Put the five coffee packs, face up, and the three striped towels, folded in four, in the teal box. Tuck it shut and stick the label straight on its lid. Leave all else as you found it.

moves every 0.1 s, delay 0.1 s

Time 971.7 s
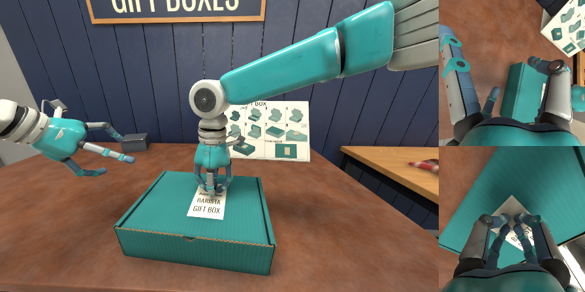C522 R497562324500600501487501401012t500487623i513500623m500513623r486500623e559484294 L433541332534567566530426560070t500542623i595500610m500459623r406500610e362503247 E500522

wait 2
R500502497i502500501
R500503494
R500503493499500500500
R499503492m500503501
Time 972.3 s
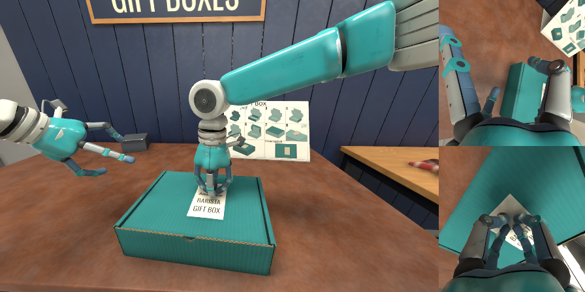C522 R497563322500600500487500401011t500487623i512500623m500511622r487500623e559484294 L433541332534567566530426560070t500542623i595500610m500459623r406500610e362503247 E500522

R499503492
R500504492t500500501r500500501
R500504492i504500502m500504502
R499504491
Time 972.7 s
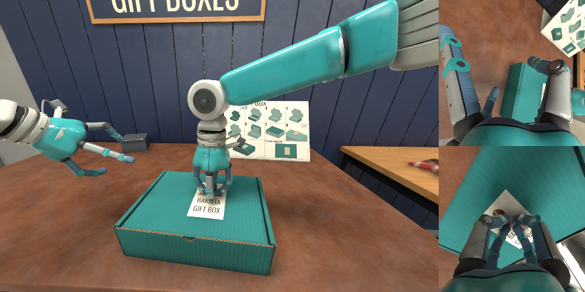C522 R496563320500600500487500401012t500487623i512500623m500512622r488500623e560484295 L433541332534567566530426560070t500542623i595500610m500459623r406500610e362503247 E500522

R499504491m500504502
R500504491i504500502m500505502
R500504492i504500502
R500504491t500501499m500504502r498500501
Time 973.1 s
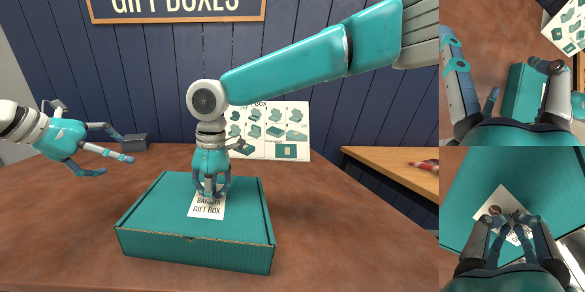C522 R496562318500600501487501401015t500485624i513500623m500514623r487500623e561483295 L433541332534567566530426560070t500542623i595500610m500459623r406500610e362503247 E500522

R500504490r499500500
R500504491t500503498
R500503492
R500503492t500501500
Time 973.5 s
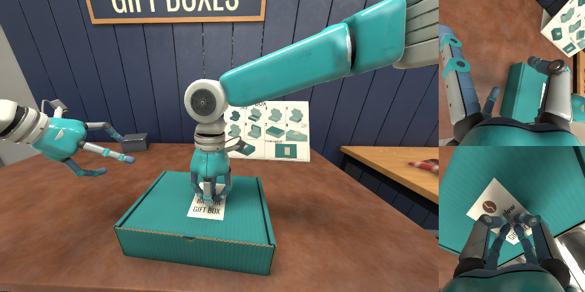C522 R495563315500600500487500401013t500487622i513500623m500513623r487500623e561483295 L433541332534567566530426560070t500542623i595500610m500459623r406500610e362503247 E500522

R500503492499500500500t500499501m500503501
R500503492t500499501
R500503492
R500504492
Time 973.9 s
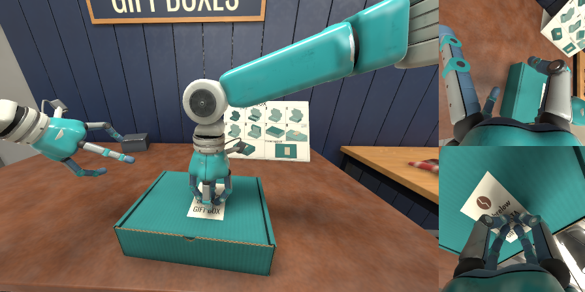C522 R495563313500600500487500401014t500487623i513500623m500514623r487500623e561483295 L433541332534567566530426560070t500542623i595500610m500459623r406500610e362503247 E500522

R500504492
R500503492m500502501
R500503492
R500503492
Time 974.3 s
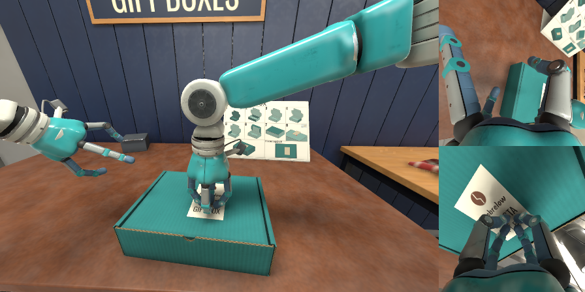C522 R495563311500600500487500401014t500487623i513500623m500514623r487500623e562483295 L433541332534567566530426560070t500542623i595500610m500459623r406500610e362503247 E500522

R500503492
R500504492m500501501
R500503494499500500500
hold
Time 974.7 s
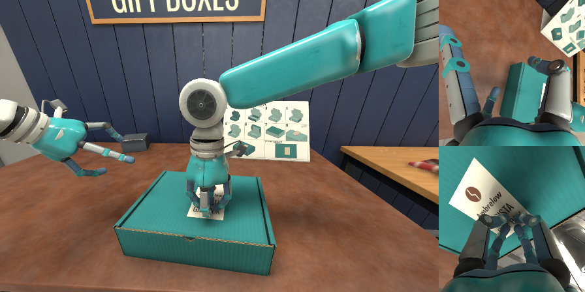C522 R495563309500600500487500401016t500485624i514500624m500514624r487500623e562483295 L433541332534567566530426560070t500542623i595500610m500459623r406500610e362503247 E500522

Rt500502499i503500501m500501500
Rt500503499
hold
Rt500504499m500499500
hold
Ri502500501
Rt500505498i501500500
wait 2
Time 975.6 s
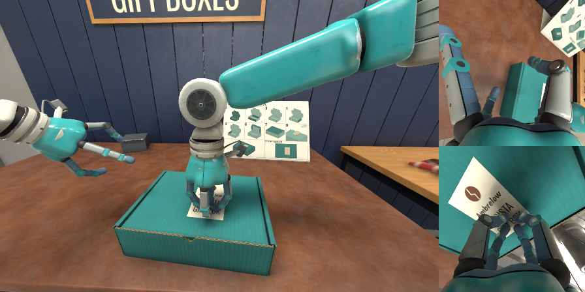C522 R495563309500600500487500401011t500488623i514500623m500512623r487500623e562483295 L433541332534567566530426560070t500542623i595500610m500459623r406500610e362503247 E500522

R501503498t500493500i511500500m500510500r491500500
R501503501t500483501i520500500m500520500r481500500
R501502504t500483501i523500500m500523499r478500500
R501502505t500484501i520500500m500520499r481500500
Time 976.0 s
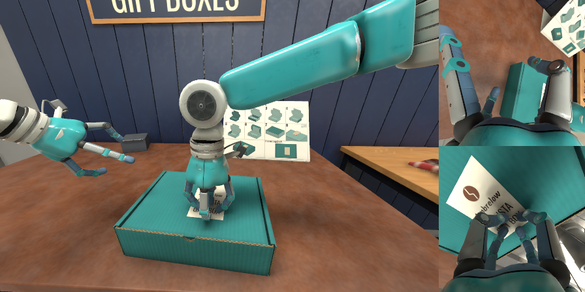C522 R495563309500600499487499401034t500478622i527500622m500526623r475500622e562484295 L433541332534567566530425560070t500542623i595500610m500459623r406500610e362503247 E500522

R502503506t500488501i514500500m500508500r487500500
R502503506t500489502m500498501r492500500
R502503506t500503500i492500499m500490499r507500499
R502503507t500514496i475500494m500478493r524500494
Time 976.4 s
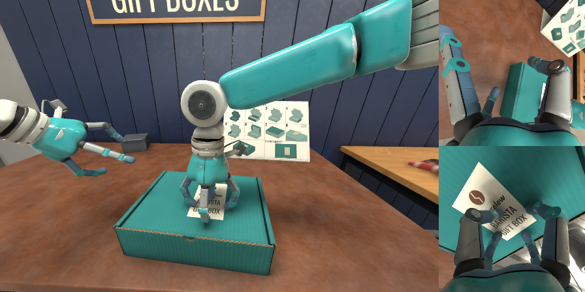C522 R495563311500600500487499401045t500473621i538500622m500531622r465500622e561484295 L433541332534567566530425560070t500542623i595500610m500459623r406500610e362503247 E500522

R502503507t500520492i466500487m500472487r533500487
R502502507t500512496i480500493m500479492r519500493
R501500505t500486505i511500506m500511505r487500506
R500500504t500482508
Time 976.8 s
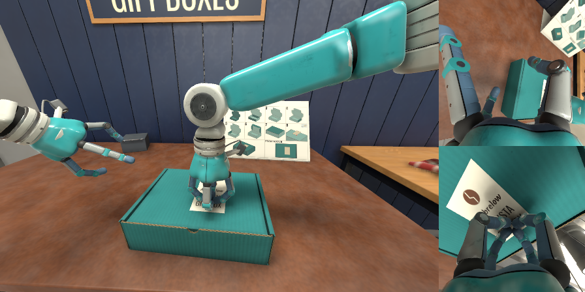C522 R496564314500600499487499401012t500487617i513500616m500513616r488500616e561485294 L433541332534567566530426560070t500542623i595500610m500459623r406500610e362503247 E500522

R500502505t500484506m500516507
R502505506t500487505i510500504m500509503r490500504
R502506506t500487504i509500503m500506502r492500503
R502505507t500487504i509500503m500506502r492500503
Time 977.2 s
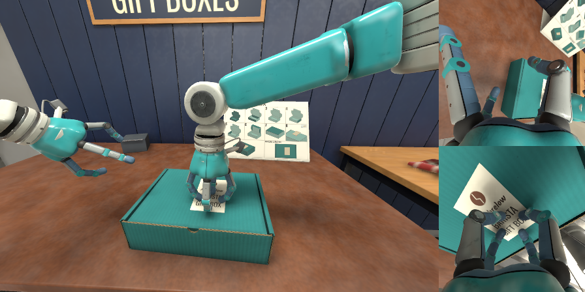C522 R495563316500600499488499401037t500476621i525500622m500527622r475500622e561485295 L433541332534567566530425559070t500542623i595500610m500459623r406500610e362503247 E500522

R503505507t500487504i509500503m500505502r492500503
R503504507t500488503i508500502r493500502
R503504508i507500502
R502504508r495500501
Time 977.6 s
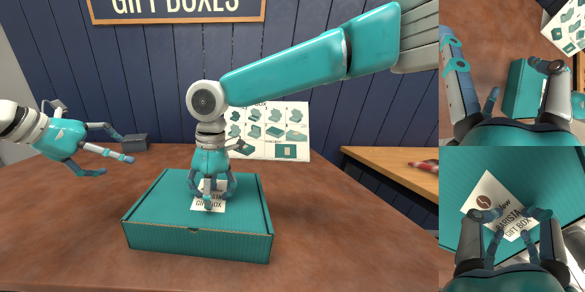C522 R496563319500600499488499401049t500469623i531500623m500532624r469500624e560485295 L433541332534567566530425560070t500542623i595500610m500459623r406500610e362503247 E500522

R502504507m500499500
R502504506i502500501m500497499r498500500
R503503507t500495502r499500500
R503503507
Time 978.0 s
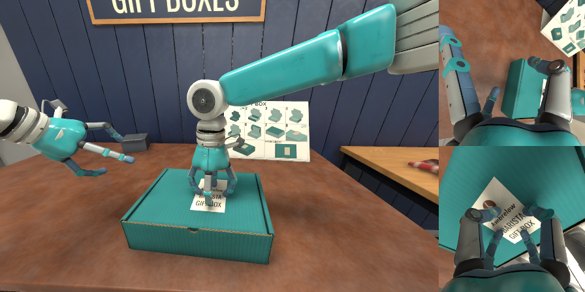C522 R496562321500600500487500401049t500468624i532500624m500530624r467500624e560485295 L433541332534567566530425560070t500542623i595500610m500459623r406500610e362503247 E500522

R502503507t500497501i500500501r502500499
R502503507i499500500m500499500r504500499
R502504506t500496501i498500500
R502503506t500497501
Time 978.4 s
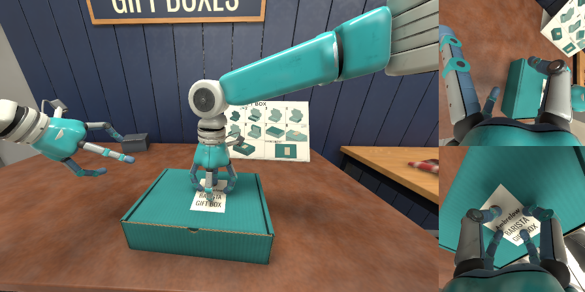C522 R496563324500600499487499401046t500470624i531500624m500529623r470500623e559486294 L433541332534567566530425560070t500542623i595500610m500459623r406500610e362503247 E500522

R502503506i498500500
R502503506
R502503506t500496501
R501503506i499500500
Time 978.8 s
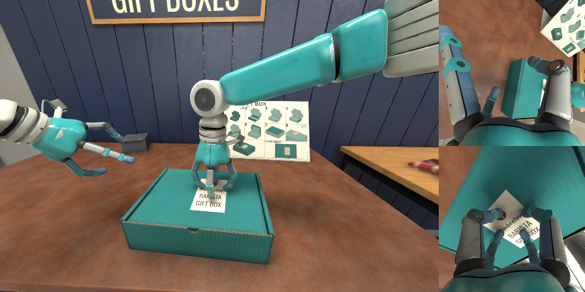C522 R497563326500600499487499401044t500472623i529500623m500529623r471500623e558486294 L433541332534567566530425560070t500542623i595500610m500459623r406500610e362503247 E500522

R501503507
R501503506
R502503505
hold
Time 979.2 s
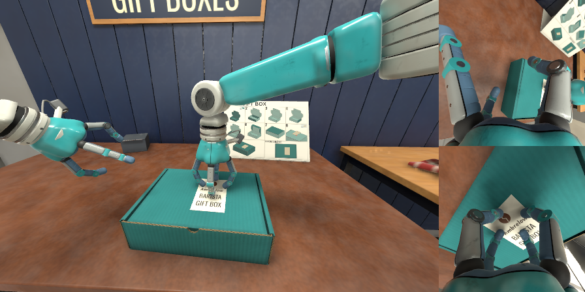C522 R497563329500600499487499401043t500472623i528500623m500529623r471500623e557487294 L433541332534567566530425560070t500542623i595500610m500459623r406500610e362503247 E500522

Rt500494502i501500500
hold
Rt500493502
Ri502500500
hold
R501500501t500483501i511500500m500508500r491500500 Lt500508500m500491500
R501496500t500472500i521500500m500516500r480500500 L499499500t500517500m500483500
R502489499t500465497i526500500m500523500r475500500 L498498500t500525500m500476500
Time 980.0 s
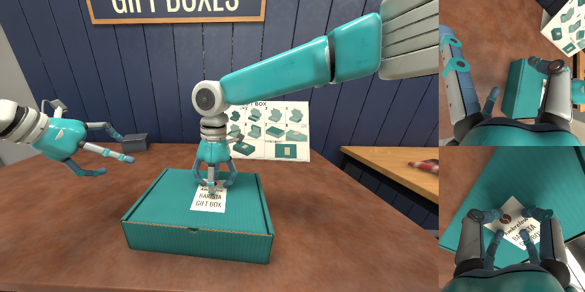C522 R497562329500600499487499401055t500464624i534500623m500532623r467500623e557486294 L433541332534567566530426560079t500546623i595500610m500454623r406500610e362503247 E500522

R502481498t500473497i526500500m500527500r474500500 L498496499t500521501m500476500
R504478496t500481499i525500499m500528499r474500499 L498495499
R508477495502500501500t500492502i519500499m500522499r480500499 L497495499t500506500
R513478495503500501500 L497496500t500504499
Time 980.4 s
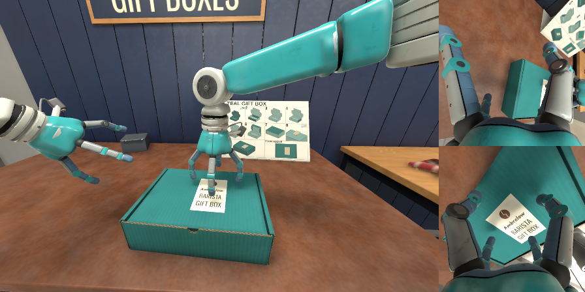C522 R499555328500600499487499401121t500429622i565500623m500564624r435500624e562481295 L432540332534567566530426560126t500571624i595500610m500428623r406500610e361502246 E500522

R519482494504500501500t500498501 L497496499t500501499
R523487493505500501500 L497496499
R524489493505500502500t500499499e532486499 L498496499
R525490493505500502500t500501500 L498496499
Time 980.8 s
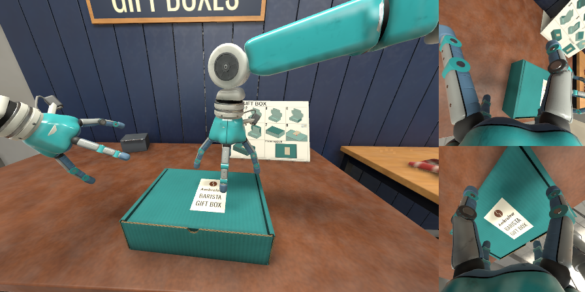C522 R507548326498600507487506401126t500426623i573500623m500573623r427500623e576475295 L431539332534567566530426560126t500572623i595500610m500427623r406500610e360500246 E500522

R525490493505500502500 L498496499
R525491493504499502500 L498496499
R526491494504499502500 L498497500
R526492495504499502500 L498497500
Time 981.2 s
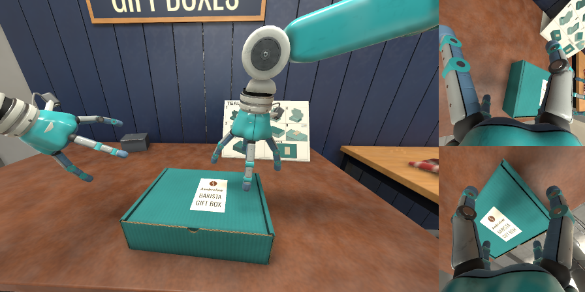C522 R518544324494599514488514402126t500428623i573500623m500573623r427500623e590471293 L430537332534567566530426560126t500572623i595500610m500427623r406500610e360499245 E500522

R525492495505499502500 L498497499
R525492495505498502500 L498497499
R526493495504498502500 L498497499
R526494495504498503500 L498497499
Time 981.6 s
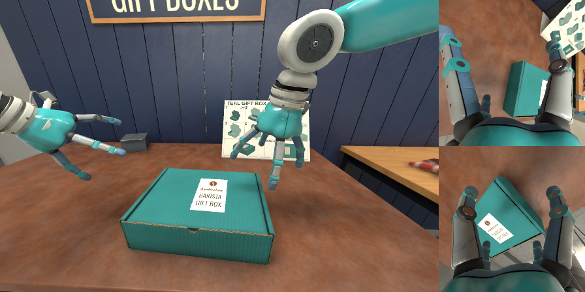C522 R530541322491597521489520403126t500428623i573500623m500573623r427500623e603468287 L429537332534567566530426560126t500572623i595500610m500427623r406500610e359498245 E500522

R526494495504497503500 L499497499
R525495496504497502500e526495484 L499497499
R522496497504498502500e521493485
R517498497503498502500e518498487 L498498499
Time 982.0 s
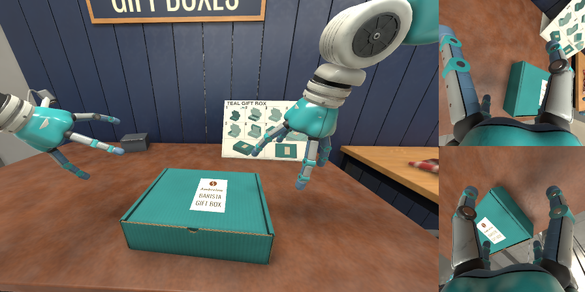C522 R541539321486595527492526404126t500428623i573500623m500573623r427500623e614466280 L428536332534567566530426560126t500572623i595500610m500427623r406500610e359498245 E500522

R512498498502498501500e514500490
R507498499501499501500
R503499499
hold
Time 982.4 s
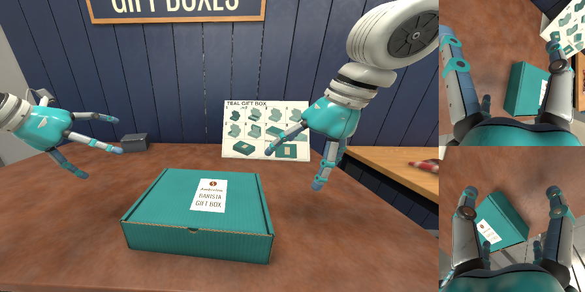C522 R545539320484594529494529404126t500428623i573500623m500573623r427500623e618466277 L428536332534567566530426560126t500572623i595500610m500427623r406500610e359497245 E500522

hold
hold
hold
R500498500
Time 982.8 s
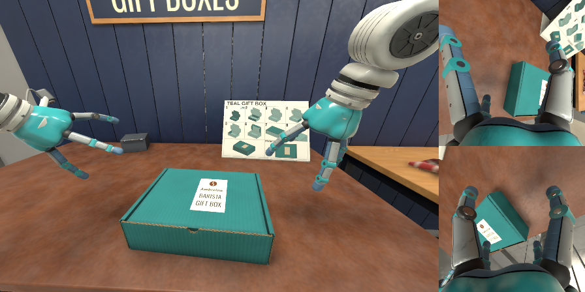C522 R546539320484594529494529404126t500428623i573500623m500573623r427500623e618466277 L428536332534567566530426560126t500572623i595500610m500427623r406500610e359497245 E500522

hold
R500499500
hold
hold
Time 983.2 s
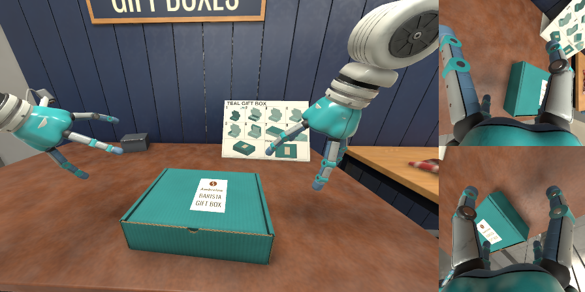C522 R546539320484594529494529404126t500428623i573500623m500573623r427500623e618466277 L428536332534567566530426560126t500572623i595500610m500427623r406500610e359497245 E500522

hold
hold
hold
hold
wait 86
done
